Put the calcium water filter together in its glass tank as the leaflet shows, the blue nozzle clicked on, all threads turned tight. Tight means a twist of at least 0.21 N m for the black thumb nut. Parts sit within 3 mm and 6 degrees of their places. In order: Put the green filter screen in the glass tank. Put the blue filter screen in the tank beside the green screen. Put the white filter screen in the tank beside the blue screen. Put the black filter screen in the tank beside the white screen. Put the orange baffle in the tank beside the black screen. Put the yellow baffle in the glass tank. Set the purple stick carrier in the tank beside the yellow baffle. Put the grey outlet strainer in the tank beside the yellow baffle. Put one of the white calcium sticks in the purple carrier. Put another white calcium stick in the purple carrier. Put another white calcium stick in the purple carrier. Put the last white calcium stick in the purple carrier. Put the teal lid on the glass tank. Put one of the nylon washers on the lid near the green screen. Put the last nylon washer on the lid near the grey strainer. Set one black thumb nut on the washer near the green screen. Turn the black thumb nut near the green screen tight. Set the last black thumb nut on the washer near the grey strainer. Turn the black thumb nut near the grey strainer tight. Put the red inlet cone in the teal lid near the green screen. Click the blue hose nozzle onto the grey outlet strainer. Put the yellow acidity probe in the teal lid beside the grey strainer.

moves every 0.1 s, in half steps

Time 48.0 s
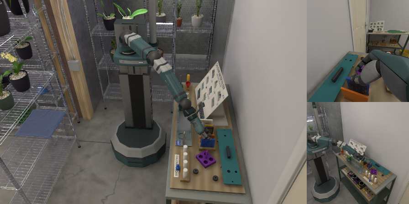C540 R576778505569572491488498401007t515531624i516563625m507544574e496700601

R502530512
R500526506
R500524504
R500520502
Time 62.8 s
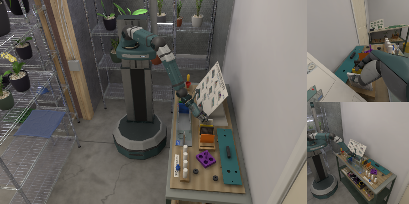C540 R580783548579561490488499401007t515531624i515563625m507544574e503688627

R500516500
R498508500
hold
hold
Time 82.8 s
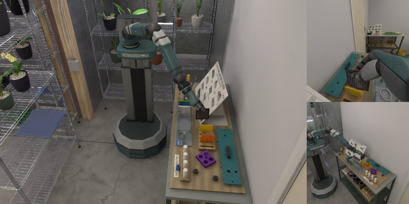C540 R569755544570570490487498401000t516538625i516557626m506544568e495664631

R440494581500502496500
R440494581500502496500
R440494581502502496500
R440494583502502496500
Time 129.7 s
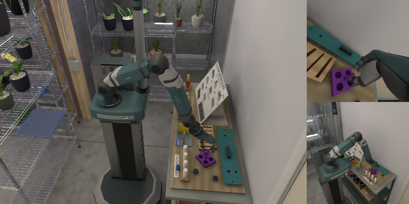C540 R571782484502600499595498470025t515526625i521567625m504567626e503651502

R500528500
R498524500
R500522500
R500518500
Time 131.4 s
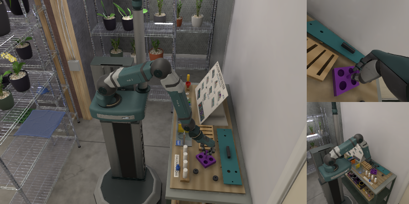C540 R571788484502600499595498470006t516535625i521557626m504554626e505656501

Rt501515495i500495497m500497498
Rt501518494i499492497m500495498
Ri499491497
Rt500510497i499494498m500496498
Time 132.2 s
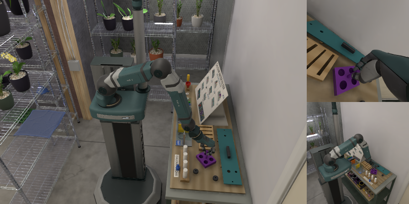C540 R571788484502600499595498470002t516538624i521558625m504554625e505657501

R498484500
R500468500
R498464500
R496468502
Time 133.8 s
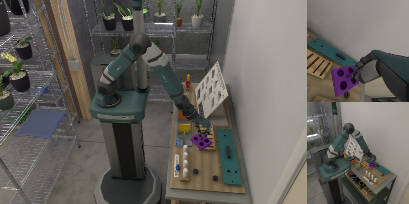C540 R561752487502600499595497470002t515538624i522557625m504554625e483628508

hold
hold
B497500500
B492500500
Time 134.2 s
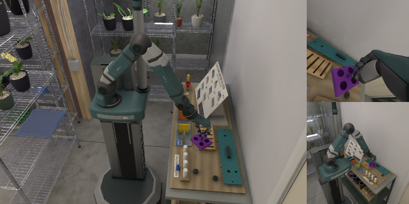C540 R561752488502600499595498470002t515538624i522557625m504554625e483628508

B484500500
B477500500
B471500500
B465500500
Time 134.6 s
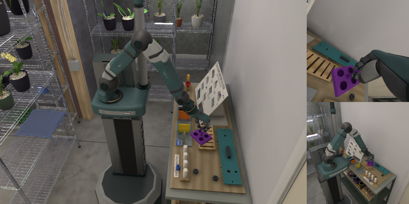C540 R562752498502600499595498470002t515538624i522557625m504554625e484628517

B459500500
Rt501509497i499494498m500496498 B454500500
B449500500
B444500499
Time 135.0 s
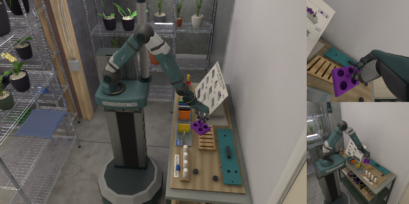C540 R564752518502600499595498470002t516538624i521557625m504554625e486628535

Ri499493498 B439500499
Rt501511497i499492497 B435500500
Rt501512496i499491497m501495498 B432500500
Rt501514495i499490496m501495497 B429500500
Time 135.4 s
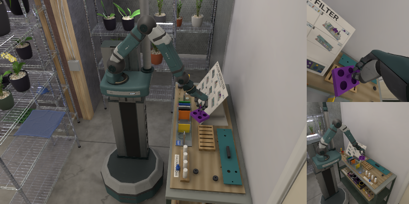C540 R566752541502600499595498470002t516538624i521557625m504554625e488628562

B427500499
Rt501512496i499491497m500495498 B425500500
Rt501509497i499493497m500496498 B424500500
B423500500
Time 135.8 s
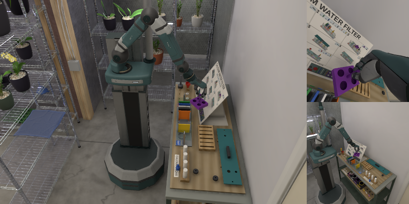C540 R569752576502600499595498470002t516538624i521557625m504554625e491628593

B423500499
Rt501511496i499492497 B424500499
Rt501510497i500493498 B426500500
B428500500
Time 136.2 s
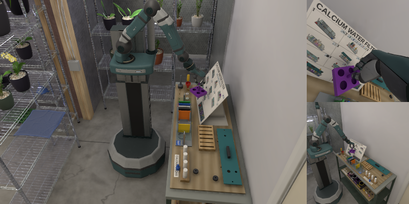C540 R572752607502600499595498470002t516538624i521558625m504554625e494628624

B430500500
Ri499492497 B433500500
Rt501512496i499491497 B437500500
Rt501513495i499490496m500495498 B441500499
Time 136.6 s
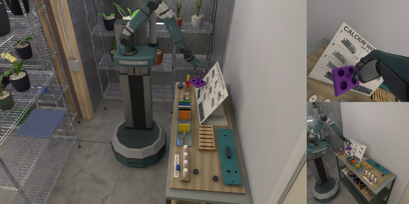C540 R574752632502600499595498470002t516538624i521557625m504554625e497628652

Rt501512496i499491497m500496498 B445500499
Rt500509497i499493497 B450500500
B455500500
B461500500
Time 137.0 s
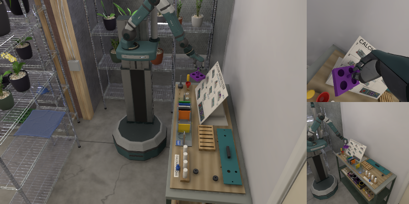C540 R576752653502600499595498470002t516538624i521557625m504554625e499628674

Rt501510496i499492497 B467500500
Rt501512496i499491497 B473500500
Rt501514495i499490496m501495498 B480500500
Rt500509497i499493497m501497498 B486500500
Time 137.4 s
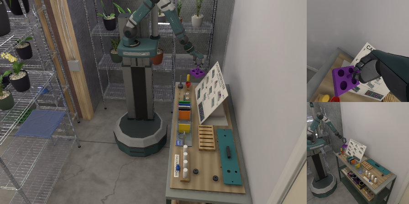C540 R578752666502600499595498470002t516538624i521557625m504554625e500628686

hold
hold
Rm500497499
hold
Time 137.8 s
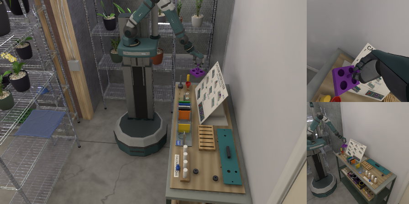C540 R578752666502600499595498470002t516538624i521557625m504554625e500628687

hold
hold
hold
R498500496
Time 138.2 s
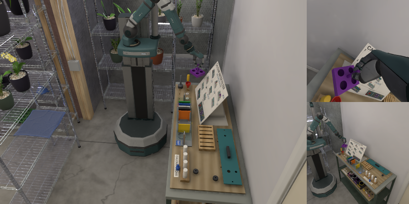C540 R578752666502600499595498470002t515538624i521557625m504554625e500628687

R492500478500504500500
R485500454500510500500
R478502427500516500500
R470504407500520500500
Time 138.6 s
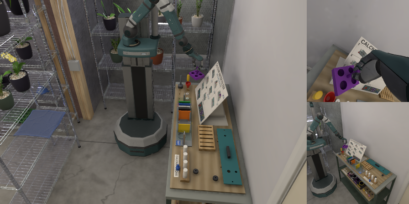C540 R574753655502600499592498462002t515538624i521557625m504554625e499628684

R468504397498522500500
R466502393498522500500t501511497i500491498m501496498
R466502393498522500500t501512496i500490497m501495498
R466502395498522500500t501514495i499489496
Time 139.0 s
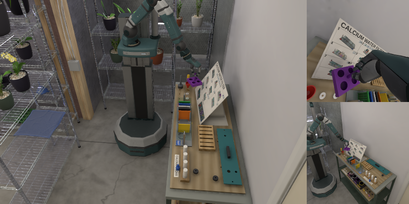C540 R568753634502600498585497448002t515538624i522557625m504554625e497630675

R464504395498520500500
R466502393498520500500i499490496
R464504393498520500500m500495497
R464504395498520500500
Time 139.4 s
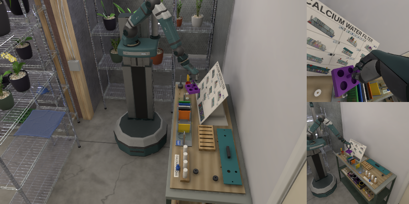C540 R561754612502600497577497436002t515538624i521557625m504554625e495633666

R464504395498518500500
R466502395498518500500
R466502395498518500500
R466502395498516500500
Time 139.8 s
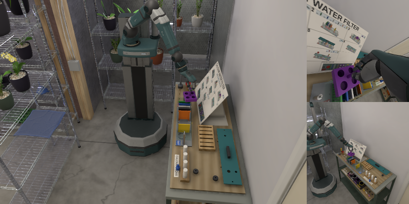C540 R555755591501600497568497427002t515538624i521557625m504554625e493638657

R464504395498516500500
R464504397498516500500
R464502397498514500500
R466502399498514500500
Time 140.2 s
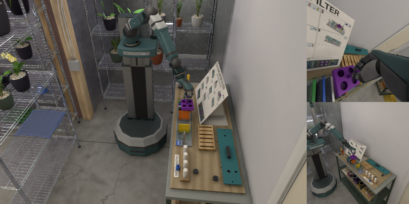C540 R548756570501600496560496420002t515538624i521557625m504554625e490645648

R470504409498512500500
R474510423498510500500
R481522450498506500500
R489530474
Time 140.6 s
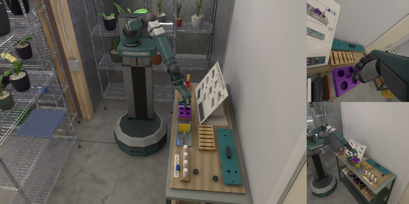C540 R544758557500600495555496416002t515538624i521557625m504554625e489653640

R496522490
R498508496
hold
Rt501509497i499492497m500497499
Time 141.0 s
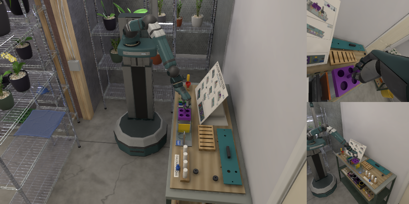C540 R544761555500600495555496416002t515538624i521557625m504554625e489655639

hold
hold
hold
R500504502500502498500
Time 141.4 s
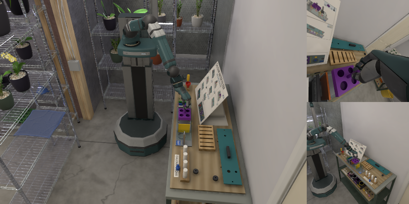C540 R544761555500600495554495416002t515538624i521557625m504554625e489655639

R500510502
R500510502502500500500
hold
R500502500500500500500
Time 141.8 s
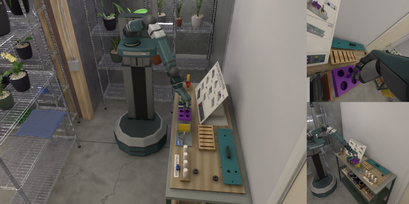C540 R544763555501600496554496416002t515538624i521557625m504554625e489656638

R500504500
R500506500
R500506500
R500506500
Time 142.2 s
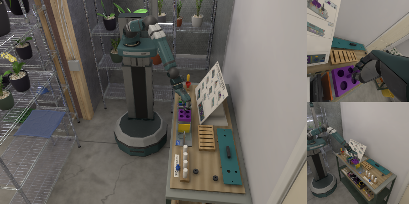C540 R544764555501600495554496416002t515538624i521557625m504554625e489657638

R500506500
R500504500
hold
hold
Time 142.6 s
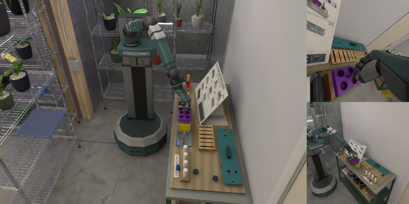C540 R544765555501600495554496416002t515538624i521557625m504554625e490657638

R498522500
R498548500
R498560500
R500558500
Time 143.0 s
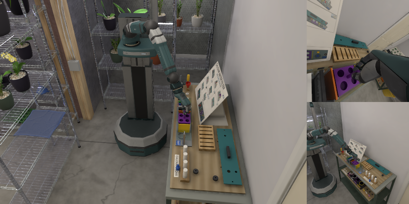C540 R544773555501600495554496416002t515538624i521557625m504554625e491662636

R498548500
R498540500
R500540500
R500538500
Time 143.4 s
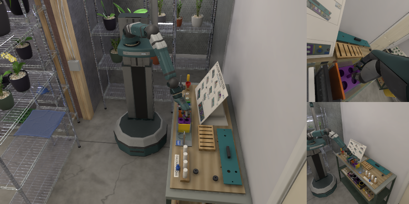C540 R544784555501600495554496416002t515538624i521557625m504554625e492669634

R500526500
hold
hold
hold
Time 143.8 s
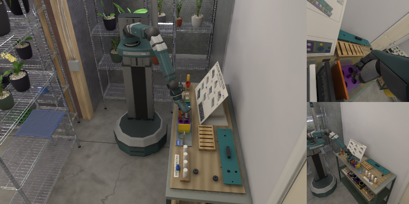C540 R544786555501600495554496416002t515538624i521557625m504554625e492672633

hold
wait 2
R498502500
R498504500t500507498i499494498
Rt500502499i500498499m500499499
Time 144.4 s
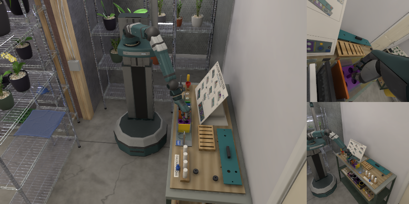C540 R544786555501600495554496416002t515538624i521557625m504554625e492672633

Rt500499500i500501500m500501500
Rt500497500i500503500m500504500
Rt500495500i500505500m500506500
Rt500492500i500508500m500511500
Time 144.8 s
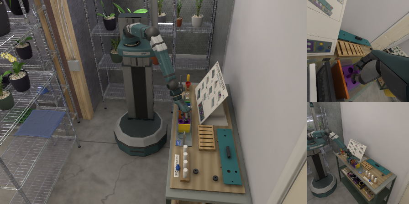C540 R544786555501600495554496416010t515534624i521561625m504558625e492672633

Rt500495500i500506500m500508500
Ri500502500m501504500
hold
hold
R500480500
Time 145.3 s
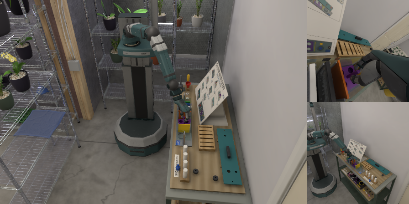C540 R544786555501600495554496416019t515530624i521564625m504564625e492672633

R500462500
R500456502
R498464502502502500500
R500462500
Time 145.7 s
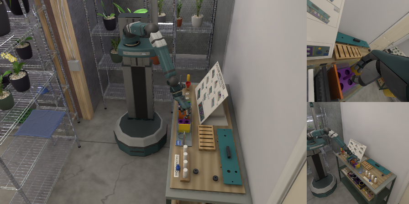C540 R544779555501600496553496416019t515530624i521564625m504564625e492666634

R500456504500500500500
R502454522500498500500
R503460546500496500500t500496500i500504500m500504500
R508476576500492500500
